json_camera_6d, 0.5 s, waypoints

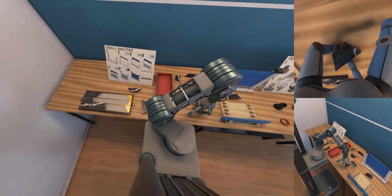R 438 83 804, 0 45 89, -45 -79 40, 54, tips 0 -37 158, 124 0 138, 0 36 158, -125 0 137. Base. Head 6 63. Camera 1533, 0 -45 -89
{"arm": {"position": [0.438, 0.083, 0.804], "rotation": [-0.891, 0.405, -0.205, -0.454, -0.795, 0.403], "gripper": 0.054, "thumb": [0.000, -0.037, 0.158], "index": [0.124, 0.000, 0.138], "middle": [0.000, 0.036, 0.158], "ring": [-0.125, 0.000, 0.137]}, "base": [0.000, 0.000, 0.000], "head": [0.098, 1.100]}

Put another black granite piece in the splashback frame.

{"arm": {"position": [0.438, 0.083, 0.804], "rotation": [-0.891, 0.404, -0.205, -0.453, -0.795, 0.403], "gripper": 0.035, "thumb": [0.000, -0.027, 0.155], "index": [0.116, 0.000, 0.144], "middle": [0.000, 0.021, 0.153], "ring": [-0.115, 0.000, 0.146]}, "base": [0.000, 0.000, 0.000], "head": [0.095, 1.099]}
